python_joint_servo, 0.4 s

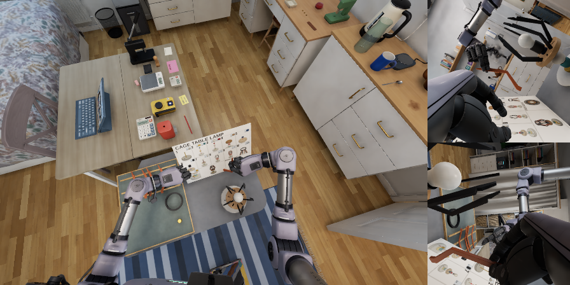R joints 4 2 103 72 -105 -129, 399 -68 288, 36 66 -66, -75 62 22, 0, tips 15 39 124, 21 53 125, 5 53 125, -12 43 56, -28 40 51. L joints -21 16 109 84 -57 -107, 350 152 211, 51 -38 -77, -8 88 -48, 6, tips 15 -32 125, 22 -61 126, 5 -43 74, -11 -40 66, -27 -38 60. Torso joints 639. Base. Head 5 69. Camera 216 5 1006, 36 3 -93, 9 -100 0
right.servo_j([0.071, 0.038, 1.795, 1.261, -1.840, -2.259])
right.gripper.move(0.000)
right.move_thumb(0.015, 0.039, 0.124)
right.move_index(0.021, 0.053, 0.125)
right.move_middle(0.005, 0.053, 0.125)
right.move_ring(-0.012, 0.043, 0.056)
right.move_little(-0.028, 0.040, 0.051)
left.servo_j([-0.367, 0.280, 1.899, 1.461, -0.998, -1.866])
left.gripper.move(0.006)
left.move_thumb(0.015, -0.032, 0.125)
left.move_index(0.022, -0.061, 0.126)
left.move_middle(0.005, -0.043, 0.074)
left.move_ring(-0.011, -0.040, 0.066)
left.move_little(-0.027, -0.038, 0.060)
torso.move(0.639)
base.move(0.000, 0.000, 0.000)
head.move(0.089, 1.199)

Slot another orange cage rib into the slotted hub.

right.servo_j([-0.113, 0.251, 2.085, 1.251, -1.831, -2.324])
right.move_thumb(0.019, 0.065, 0.112)
right.move_index(0.020, 0.038, 0.119)
right.move_middle(0.005, 0.041, 0.119)
right.move_little(-0.027, 0.040, 0.051)
left.servo_j([-0.416, 0.325, 1.824, 1.250, -0.760, -1.538])
